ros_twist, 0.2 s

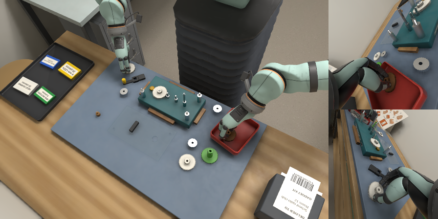R 349 -213 859, 0 0 -100, 83 56 0, 27, tips 13 19 105, 18 59 106, 3 59 106. L 401 214 859, 5 1 -100, -92 39 -4, 10, tips 12 -27 104, 17 -49 105, 3 -50 105. Base. Camera 734 285 1558, -37 -34 -86, -55 83 -10

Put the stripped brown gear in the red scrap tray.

right_twist: {linear: {x: 0.001, y: -0.001, z: -0.013}, angular: {x: 0.00, y: 0.00, z: 0.00}}
right_gripper: {position: 0.009}
right_thumb: {thumb_x: 0.000, thumb_y: 0.039, thumb_z: 0.001}
right_index: {index_x: 0.000, index_y: -0.036, index_z: 0.000}
right_middle: {middle_x: 0.000, middle_y: -0.020, middle_z: 0.001}
left_twist: {linear: {x: 0.000, y: 0.000, z: 0.000}, angular: {x: 0.00, y: 0.00, z: 0.00}}
left_gripper: {position: 0.013}
left_thumb: {thumb_x: 0.000, thumb_y: 0.014, thumb_z: 0.001}
left_index: {index_x: 0.001, index_y: -0.009, index_z: 0.002}
left_middle: {middle_x: -0.001, middle_y: -0.013, middle_z: 0.002}
cmd_vel: {linear: {x: 0.000, y: 0.000}, angular: {z: 0.00}}
